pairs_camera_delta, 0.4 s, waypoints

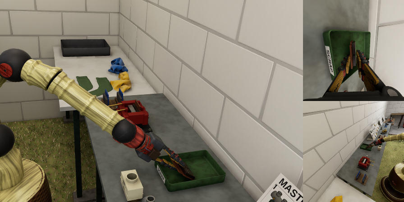R 95 242 1126, 68 51 53, 66 -74 -13, 20. Base. Camera 757, 7 -90 -43

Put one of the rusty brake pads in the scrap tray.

position x=-21 y=-32 z=-17 rotation rx=-0.7 ry=-0.7 rz=+1.3 grip=-3
